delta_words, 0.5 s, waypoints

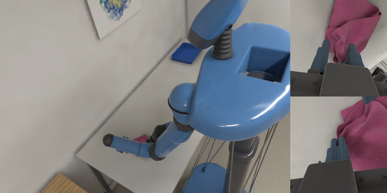R -195 1249 794, -52 85 -10, -11 5 99, 2. L -288 1228 836, 45 85 28, 72 -53 45, 36. Base. Camera 2086, -11 68 73, 99 16 0

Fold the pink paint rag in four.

R tipaway 0 close 2 L left 1 away 13 tipnear 7 cw 10 tipleft 14 B500500500
